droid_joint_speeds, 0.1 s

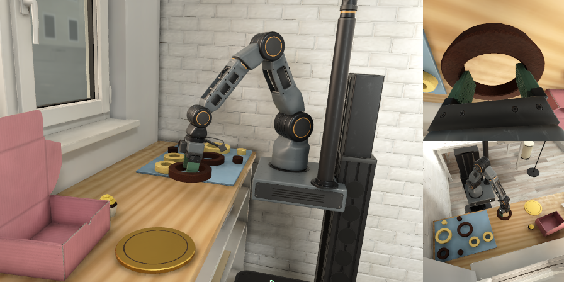R joints -34 21 121 -3 31 12, 398 224 105, 12 5 -99, -42 91 -1, 76. Torso joints 491. Base. Camera 85 1306 475, 21 -95 -23, -97 -23 5

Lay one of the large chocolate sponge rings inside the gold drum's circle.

[-0.46, 0.30, -0.54, 0.07, 0.28, -0.06, 0.18, 0.000, 0.000, 0.000, 0.00]
